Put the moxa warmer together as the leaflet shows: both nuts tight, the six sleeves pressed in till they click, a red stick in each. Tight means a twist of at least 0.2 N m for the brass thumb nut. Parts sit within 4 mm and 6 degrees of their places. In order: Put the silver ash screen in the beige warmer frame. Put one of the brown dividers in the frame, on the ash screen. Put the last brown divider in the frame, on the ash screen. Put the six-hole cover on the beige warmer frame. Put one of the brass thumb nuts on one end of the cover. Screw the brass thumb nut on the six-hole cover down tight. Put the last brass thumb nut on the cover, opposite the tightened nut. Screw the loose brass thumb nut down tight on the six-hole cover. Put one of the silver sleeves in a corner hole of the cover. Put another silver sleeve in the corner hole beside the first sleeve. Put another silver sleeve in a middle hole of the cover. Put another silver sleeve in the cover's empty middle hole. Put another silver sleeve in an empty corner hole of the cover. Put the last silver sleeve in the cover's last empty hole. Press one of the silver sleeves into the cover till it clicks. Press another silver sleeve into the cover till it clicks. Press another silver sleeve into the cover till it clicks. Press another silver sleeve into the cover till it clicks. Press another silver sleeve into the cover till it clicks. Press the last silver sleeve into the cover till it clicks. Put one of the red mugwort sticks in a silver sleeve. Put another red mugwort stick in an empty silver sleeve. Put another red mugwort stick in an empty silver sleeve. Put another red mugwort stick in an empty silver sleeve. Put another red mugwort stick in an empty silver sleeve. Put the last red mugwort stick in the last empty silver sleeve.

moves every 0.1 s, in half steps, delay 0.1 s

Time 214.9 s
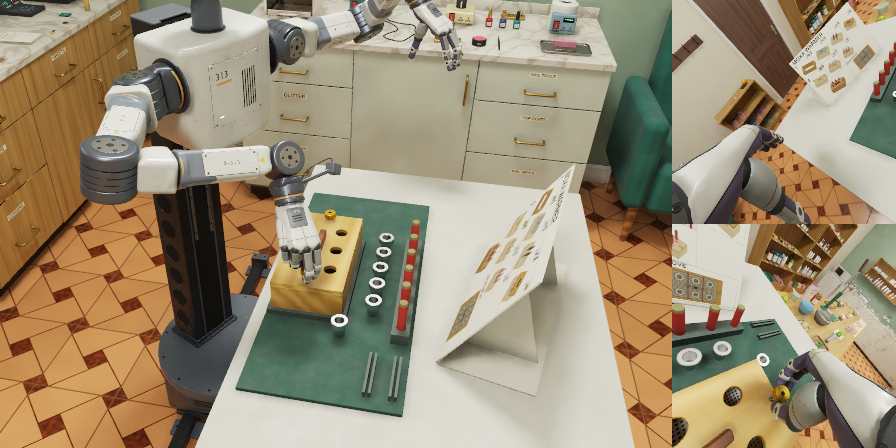C536 R487709498501600501532500405019t515530624i524564625m506564625r490543556l478542551e404645486 L563657645500600500422500562096t515512623i521394624m504394625r487393622l472396602e522659722

R500516500
R500516500
R500514500
hold
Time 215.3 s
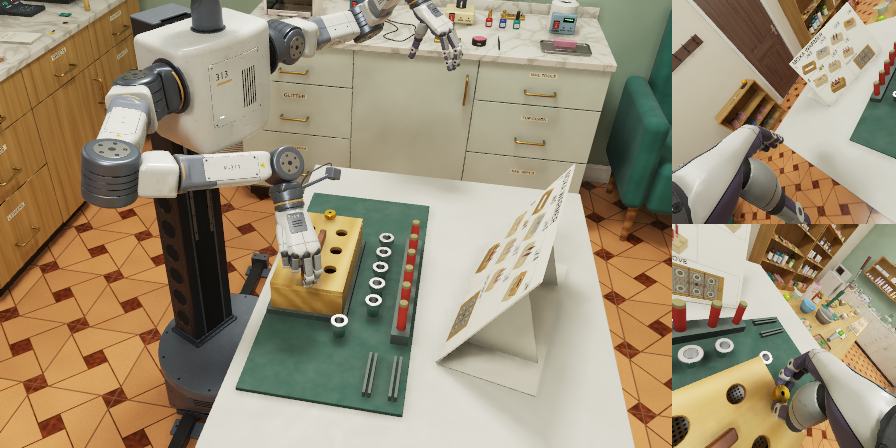C536 R487713498502600501533500405019t515530624i524564625m506565625r490543556l478542551e405647486 L563657645500600500422500562096t515512623i521394624m504394625r487393622l472396602e522659722

Rt500510498
hold
hold
R501500503499510502500
R502502501498524503500
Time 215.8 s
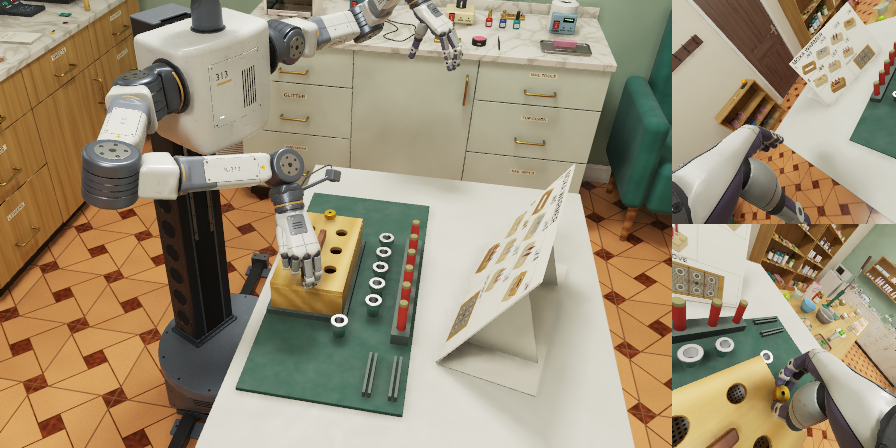C536 R487713498501600500530500405019t515531624i524564625m506565625r490543556l478542551e406647486 L563657645500600500422500562096t515512623i521394624m504394625r487393622l472396602e522659722

R502502501499540504500
R500502500501554503500t501511496i499495498m500493498e554504510
R500502500500566500500t501510497m500494498
R500502500500576500500e565496517
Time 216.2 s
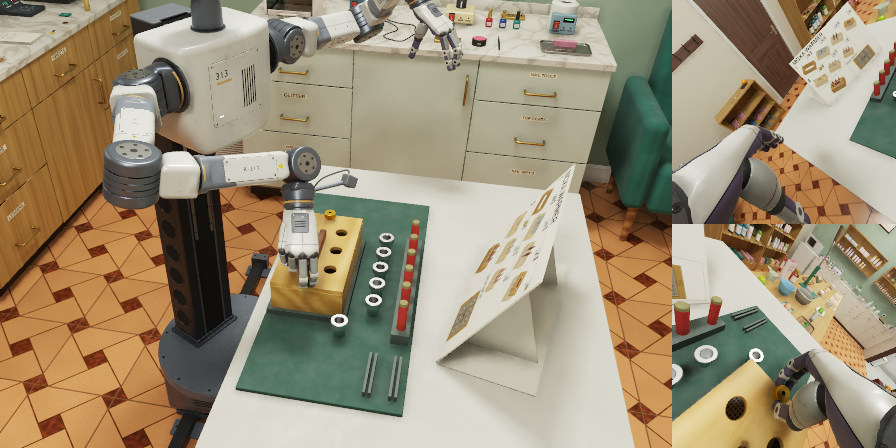C536 R487713498500600500492500400019t514531624i524564625m506565625r490543556l478542551e416649488 L563657645500600500422500562096t515512623i521394624m504394625r487393622l472396602e522659722

R502502501500580500500t501509497e568472521
R502502501499580502500t501511497m500493498e569454527
R500502500501580503500t501510497m500494498e564446531
R500500500502574501500t502511497i499494499m500493498e547456527
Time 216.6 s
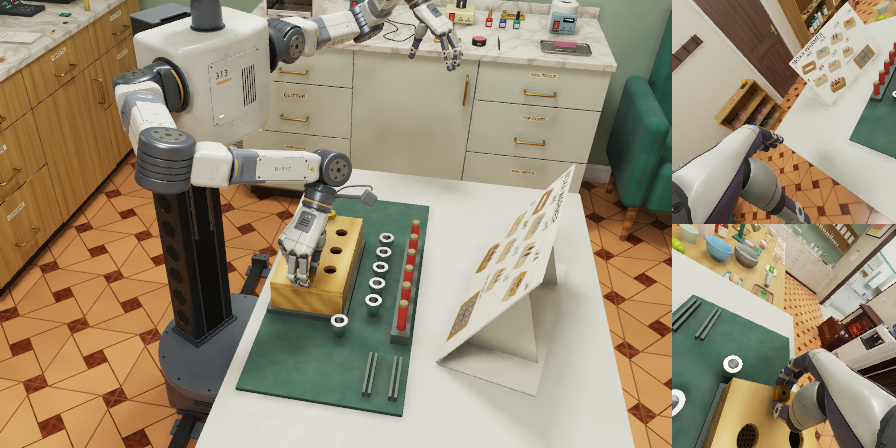C536 R488713498500600500437500422019t514531624i524564625m506565625r490543556l478542551e430640493 L563657645500600500422500562096t515512623i521394624m504394625r487393622l472396602e522659722

R500500500500546500500t502513496i499493498m500492497
R500500500500516500500t502514496
hold
Rt502511497i499495499m500493498
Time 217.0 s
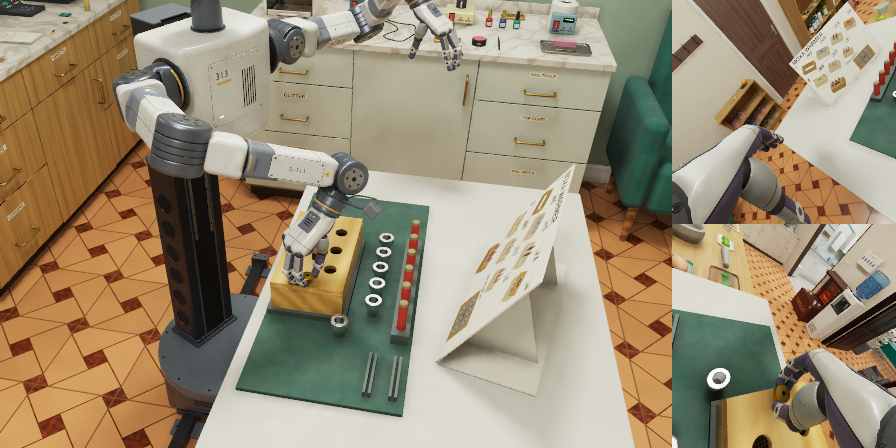C536 R488713498500600500422500437019t514531624i524564625m506565625r490543556l478542551e434638495 L563656645500600500422500562096t515512623i521394624m504394625r487393622l472396602e522659722

Rt501507499i499497500m500496499
Rt500502500i500499500m500498500
R500502500t500499500i500501500m500501500
Rt500497500i500503500m500503500
Rt500495500i500505500m500505500
Rt500491500i500509500m500508500r500500503l501498502
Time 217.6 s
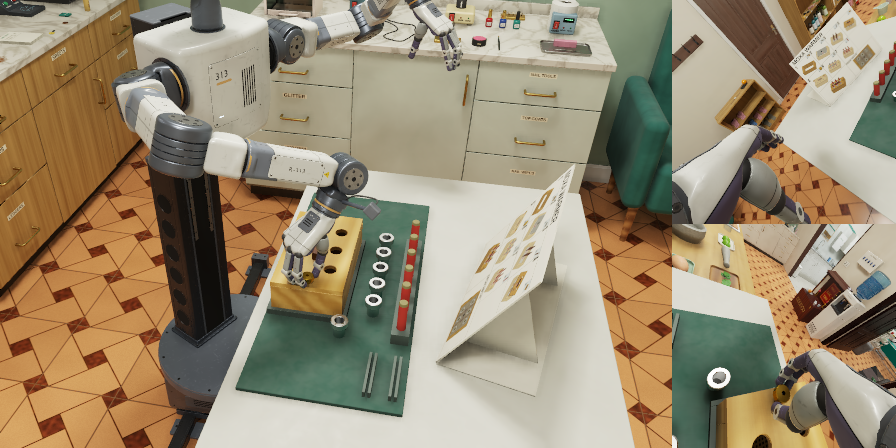C536 R488713498500600500423500437025t514528624i524567625m507568625r490543556l478542551e433638495 L563657645500600500422500562096t515512623i521394624m504394625r487393622l472396602e522659722

Ri500506500m500505500r500499504l500499503
Rt501495500r500498507l501498506
Rr500499504l500499503
Rr500500504l501498503
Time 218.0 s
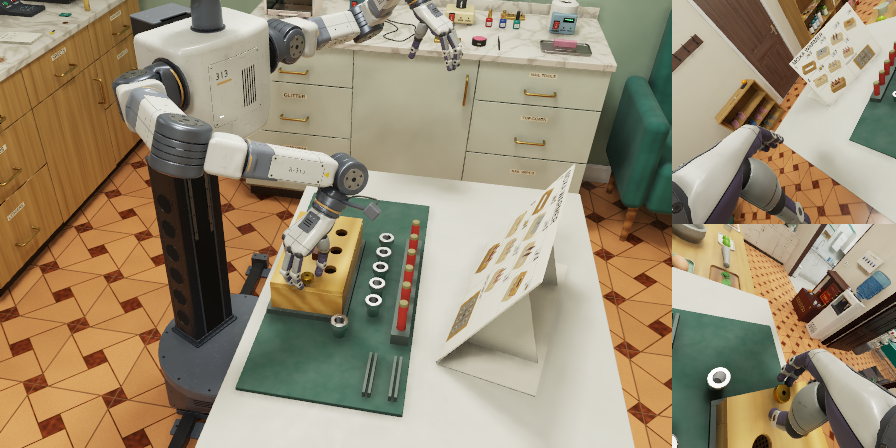C536 R488713498500600500423500437038t515520624i524573625m507573625r490541562l479540556e433638495 L563657645500600500422500562096t515512623i521394624m504394625r487393622l472396602e522659722

R498500499r500500502l500499503
R490498493r500500502
R483498486r500500502
R487498477500494500500r500500502
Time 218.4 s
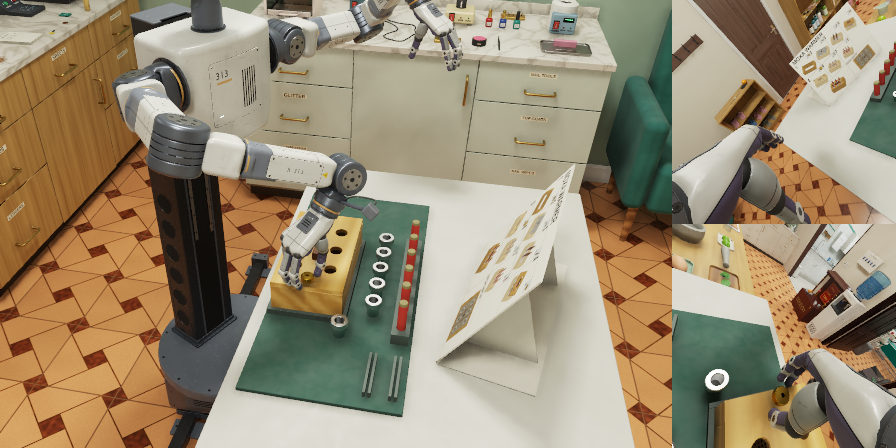C536 R486713497500600500422500437038t515520624i524573625m507573625r490541564l478539559e431638494 L563657645500600500422500562096t515512623i521394624m504394625r487393622l472396602e522659722

R497500472500486500500
R498500470500482500500t500504500r500499501
R492500473500480500500t501507500
R484500477500482500500t501509499
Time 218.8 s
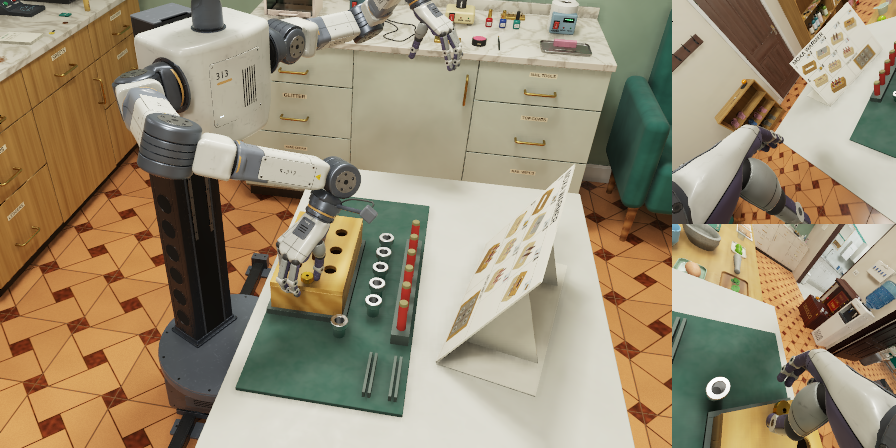C536 R486713492500600500429500429045t515513625i524573625m507573625r490540566l478539559e429637493 L563657646500600500422500562096t515512623i521394624m504394625r487393622l472396602e522659722

R480502484500482500500t499512499e474488492
R475502495500480500500t496514498
R477500506500480500500t493511499
R481500518499480502500t489509499
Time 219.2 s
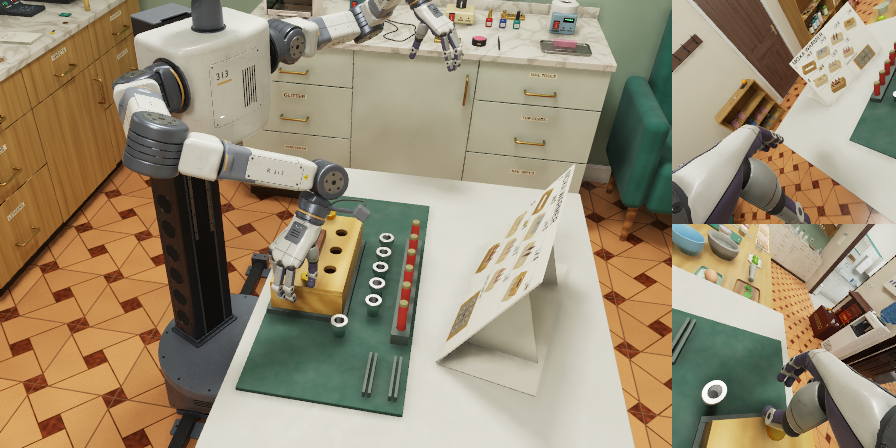C536 R482713489500600500441500420032t522526623i524573625m507573625r490540566l478539559e422635491 L563657645500600500422500563096t515512623i521394624m504394625r487393622l472396602e522659722

R489502524499480502500t489501500
R502502526500480500500t492495500
R513502523500480500500t495492501
R523502516500480500500t498491501
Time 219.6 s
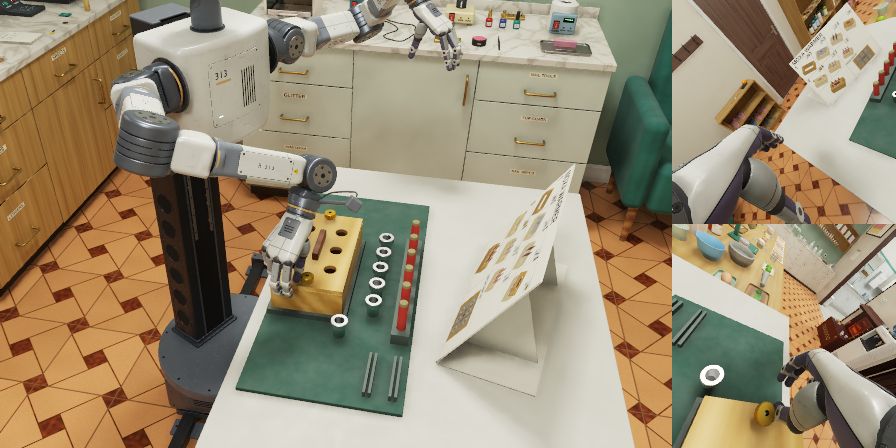C536 R481713494500600500453500412029t510529623i524573625m507573625r490540566l478539559e421635491 L563657645500600500422500563096t515512623i521394624m504394625r487393622l472396602e522659722

R526502508500480500500t501490501
R528500502500482500500t504490502
R529500493500482500500t507492502
R526500483500482500500t510496501
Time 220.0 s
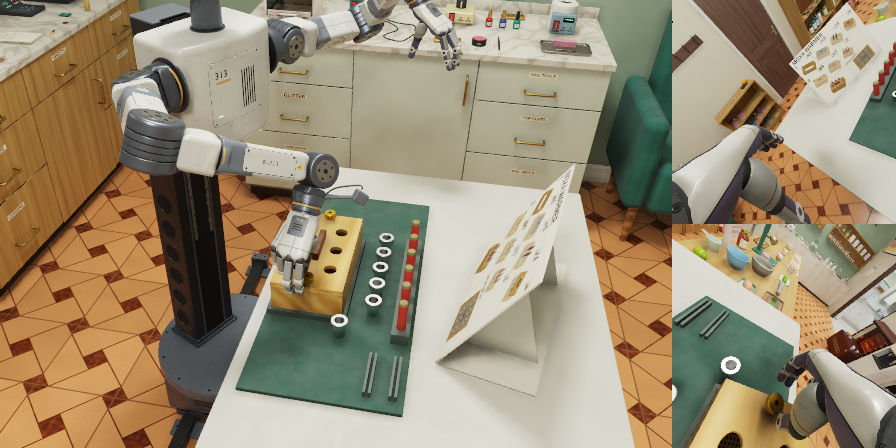C536 R486713495500600500466500406042t507516624i524573625m507573625r490540566l478539559e423635492 L562656646500600500422500562096t515512623i521394624m504394625r487393622l472396602e522659722

R518502476500482500500t510500501
R506502473498482499500t509505500
R499500473498482499500t506508500e476492493
R488500478500482500500t503511499e471492493
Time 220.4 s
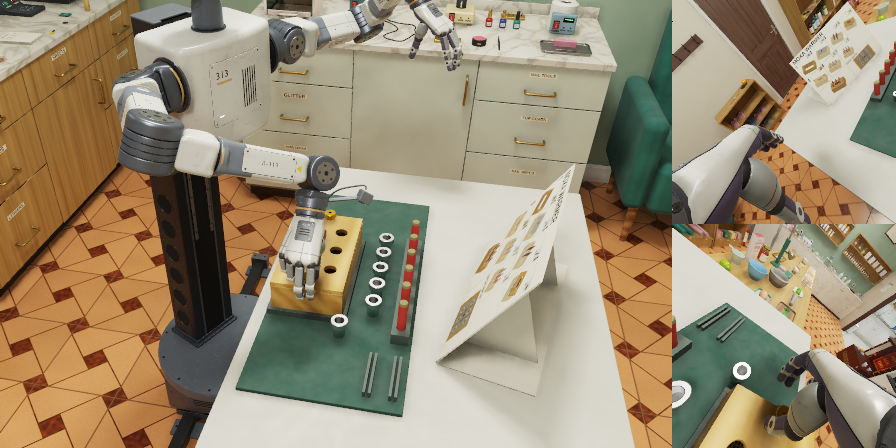C536 R489713490500600500479500402048t520510625i524573625m507573625r490540566l478539559e421634491 L563657646500600500422500562096t515512623i521394624m504394625r487393622l472396602e522659722

R482500483500482500500t499513499e467494492
R478502493500482500500t495513499
R474502502500482500500t493511499
R475502512500480500500t490506499
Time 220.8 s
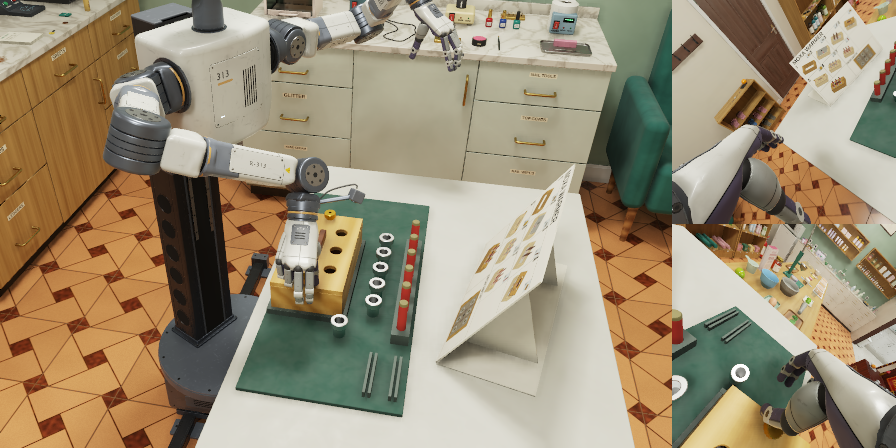C536 R486713488500600500492500400031t528527623i524573625m507573625r490540566l478539559e415633489 L563657645500600500422500562096t515512623i521394624m504394625r487393622l472396602e522659722

R483504522500480500500t488499501
R495506528502480501500t486491502
R507506529501480503500t486486503
R518504527499480502500t489480503
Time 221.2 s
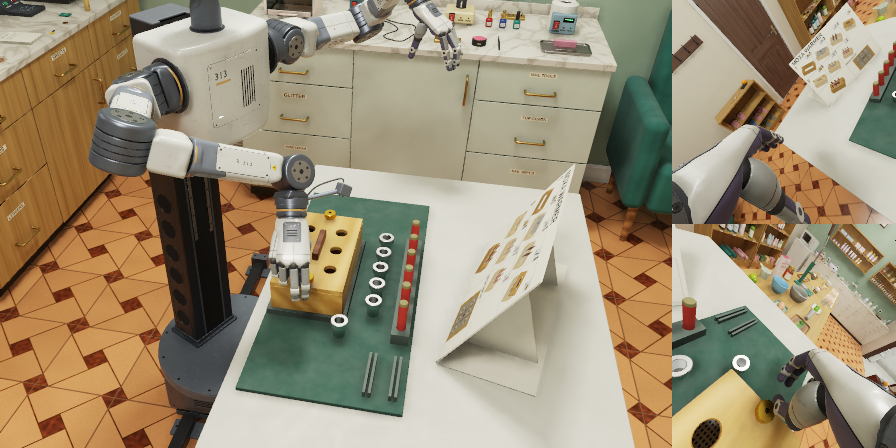C536 R484713492500600500505500400022t511536621i524573625m507573625r490540566l478539559e412633489 L562656645500600500422500563096t515512623i521394624m504394625r487393622l472396602e522659722

R527504521500480500500t496478503
R530502508500480500500t502483502
R531500497500480500500t507490501e508492503
R525500488500482500500t508497501
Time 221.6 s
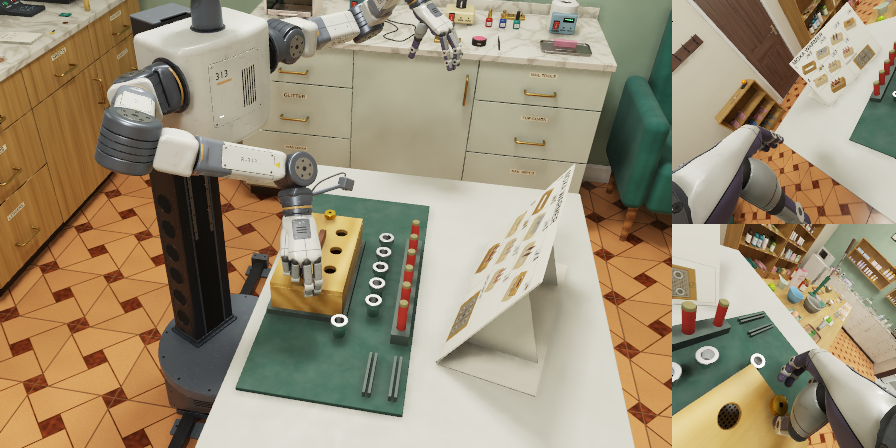C536 R490714494499600500520500402047t507511624i524573625m507573625r490540566l478539559e414633489 L563657646500600500422500562096t515512623i521394624m504394625r487393622l472396602e522659723

R517500482498482499500t508502501
R507500478498482499500t507507501
R498502477501482498500t504510500
R491502477501482498500t501515500
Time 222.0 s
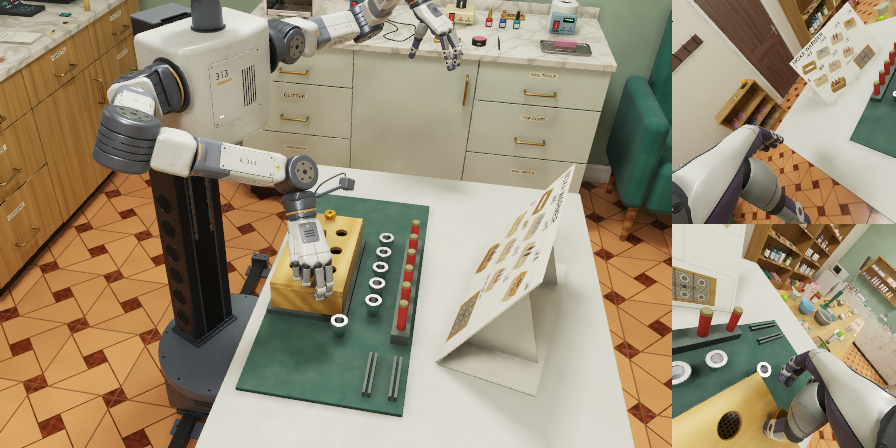C536 R493713491500600500533500406052t519506625i524573625m507573625r490540566l478539559e411633489 L563657646500600500422500562096t515512623i521394624m504394625r487393622l472396602e522659723

R483502479500484500500t497518499
R475502473499490502500t494520499
R467504470t492518498
R460504485t486519498
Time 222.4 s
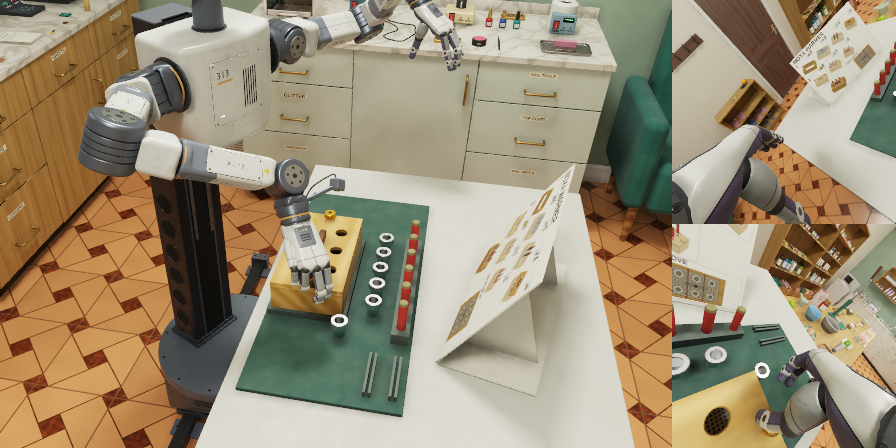C536 R490713489500600500540500409044t535514624i524573625m507573625r490540566l478539559e405634488 L563657646500600500422500562096t515512623i521394624m504394625r487393622l472396602e522659723

R455504506t481517499e461516493
R465504530t483503500e477520494
R487500544t489495500e501508498
R510498543t494492501e519496501
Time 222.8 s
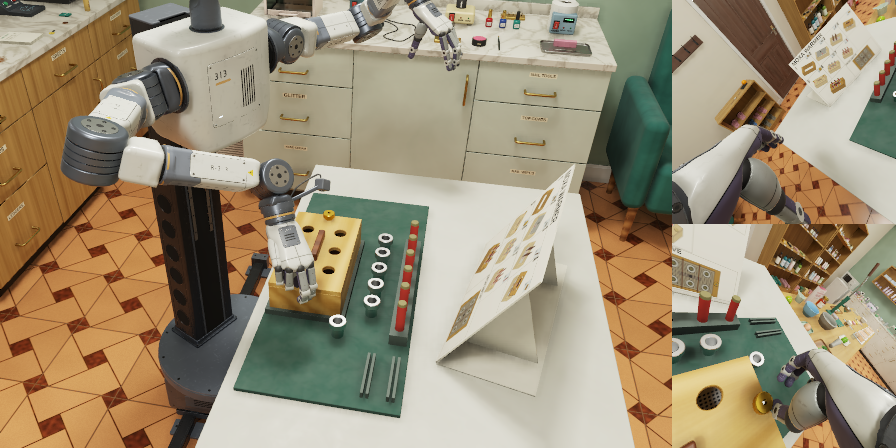C536 R483714493500600500540500408028t514530623i524573625m507573625r490540566l478539559e401636487 L562656645500600500422500563096t515512623i521394624m504394625r487393622l472396602e522659722

R523500534t500491501
R517502521t504493502
R507502512
R501500506
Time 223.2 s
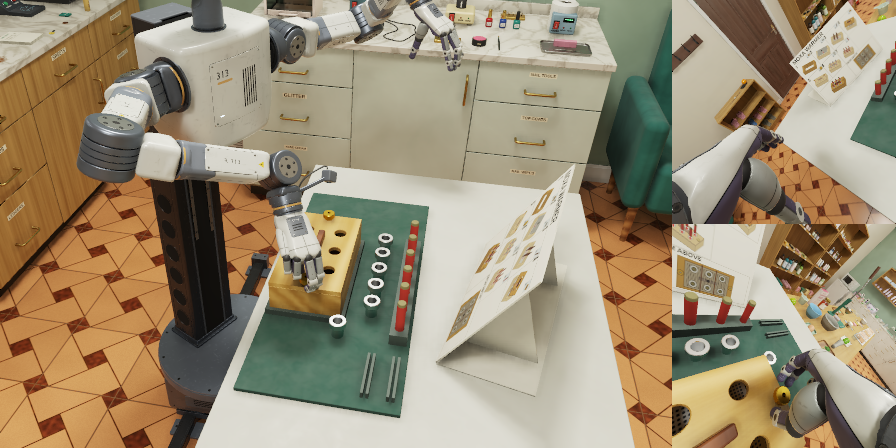C536 R487714498500600500541500409037t514521624i524573625m507573625r490540566l478539559e406636487 L563657645500600500422500562096t515512623i521394624m504394625r487393622l472396602e522659722

hold
hold
hold
hold
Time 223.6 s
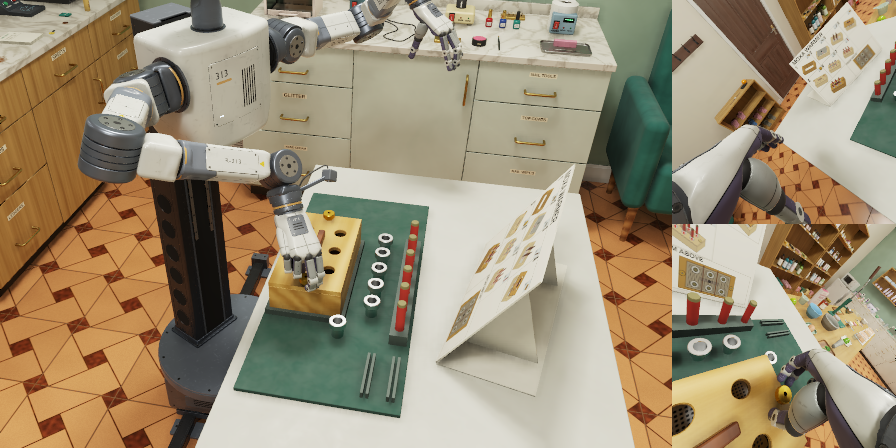C536 R487714499500600500541500409037t515521625i524573625m507573625r490540566l478539559e407636487 L563657646500600500422500562096t515512623i521394624m504394625r487393622l472396602e522659722

hold
hold
R501498484
R503498473
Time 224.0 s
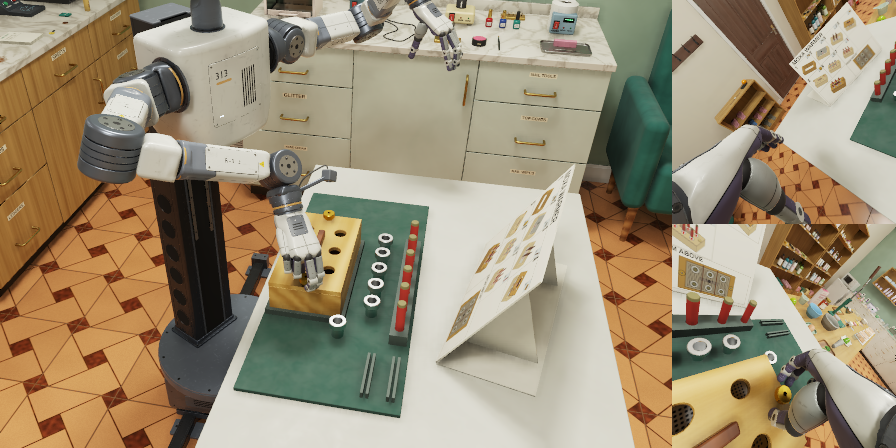C536 R487714498500600500541500409037t515521625i524573625m507573625r490540566l478539559e406636487 L563657645500600500422500562096t515512623i521394624m504394625r487393622l472396602e522659722

R514500478501496498500
R522502488500494500500
R525500488500494500500t501504499
R524500482498492499500t502508499
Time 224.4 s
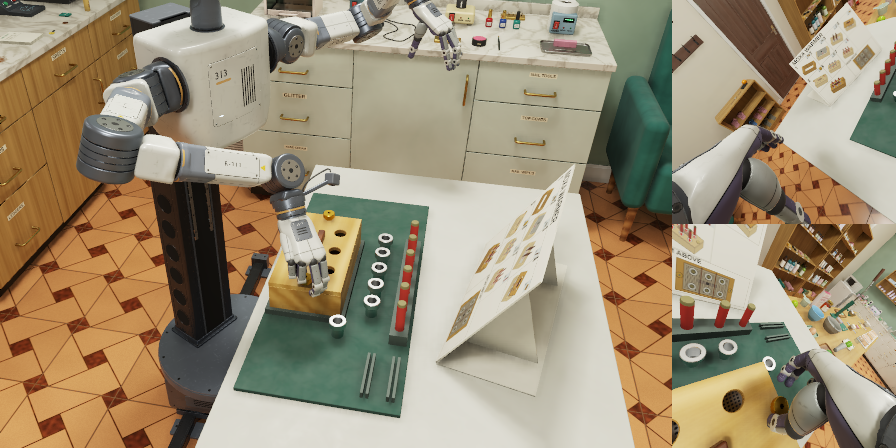C536 R490713494499600500544501410046t514512625i524573625m507573625r490540566l478539559e407636487 L562656646500600500422500562096t515512623i521394624m504394625r487393622l472396602e522659722

R517500475498492499500t502511499
R505500472500494500500t500514498
R493502471500494500500t497515498
R482502476500492500500t493512498e471496497
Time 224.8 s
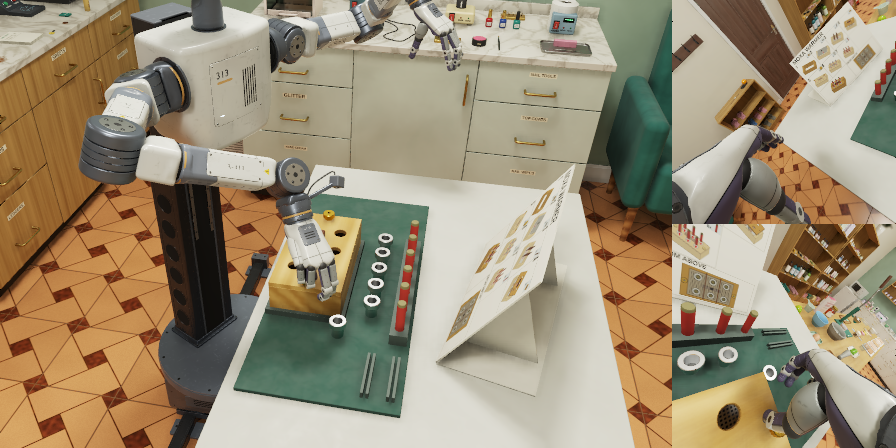C536 R493713490500600500549500413039t524519624i524573625m507573625r490540566l478539559e405637487 L563657646500600500422500562096t515512623i521394624m504394625r487393622l472396602e522659723

R474502485500492500500t490510499e468496498
R472504498500492500500t489502500
R476504510500492500500t492497501
R482502519500492500500t494493501
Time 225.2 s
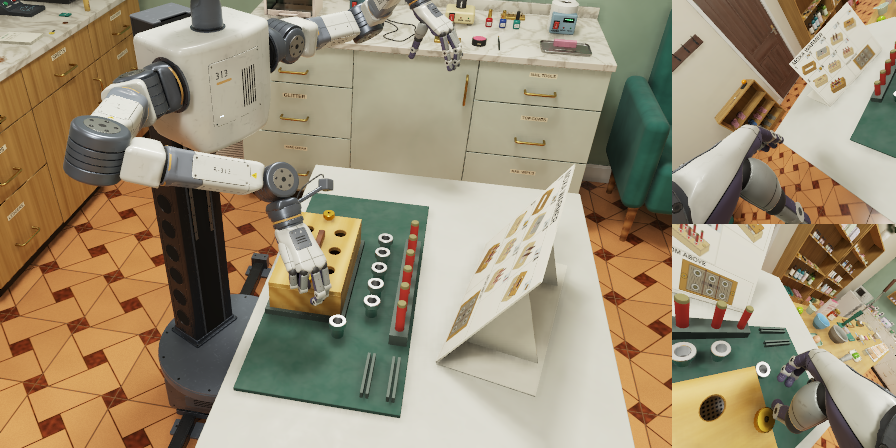C536 R488714489500600500553500415028t513530623i524573625m507573625r490540566l478539559e399636487 L562656645500600500422500563096t515512623i521394624m504394625r487393622l472396602e522659722

R493500524500492500500t497492501
R502502526500492500500t500490501
R510502524500492500500t503490502
R520500521500492500500t506491502
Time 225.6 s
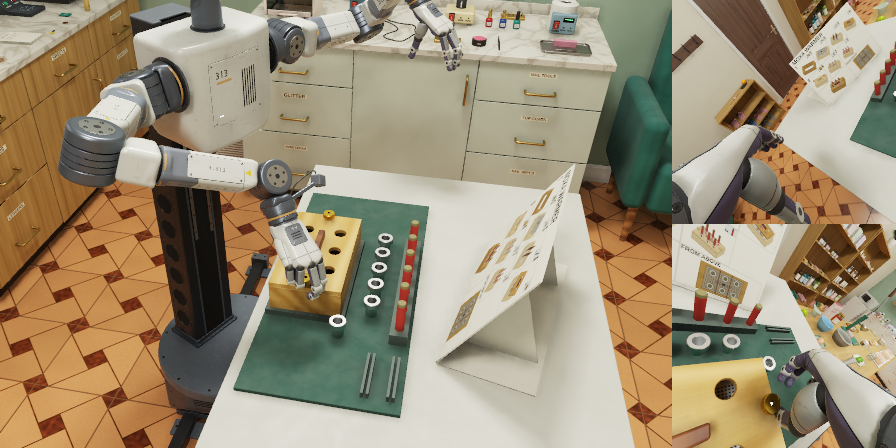C536 R487714493500600500558500418036t506522623i524573625m507573625r490540566l478539559e399637487 L562656645500600500422500563096t515512623i521394624m504394625r487393622l472396602e522659722

R525498512500492500500t509495501
R529500503500492500500t511499501
R528500490500492500500t510504500
R521500480498494499500t508508500e504494501
